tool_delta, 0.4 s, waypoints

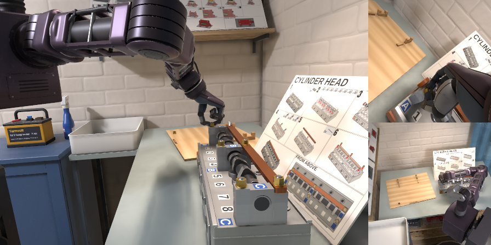R 76 166 708, 0 100 0, 95 -1 32, 2, tips 14 28 90, 16 49 92, 6 37 53, -9 35 47, -18 35 43. Base. Camera 294, -1 21 98, 100 5 0

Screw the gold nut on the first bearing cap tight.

R498499501501499519498t504521486i505479483m500500500r500500500l500499500 B500500500
